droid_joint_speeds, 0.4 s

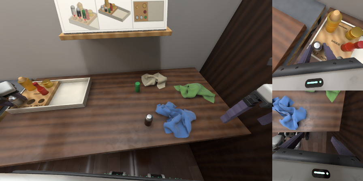R joints -2 127 -7 125 117 -63 26, 328 -388 958, 0 -1 -100, 0 -100 1, 128. L joints 77 92 -93 89 -115 55 57, 431 682 853, 33 37 -87, 75 -67 0, 50. Torso joints 338. Base. Head 3 49. Camera 148 4 1305, 66 3 -75, 5 -100 0

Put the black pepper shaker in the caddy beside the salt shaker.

[0.00, 0.00, 0.00, 0.00, 0.00, 0.00, 0.00, 0.00, 0.09, 0.17, 0.18, 0.28, 0.02, 0.29, -0.04, 0.58, 0.000, 0.000, 0.000, 0.000, 0.00, 0.00]
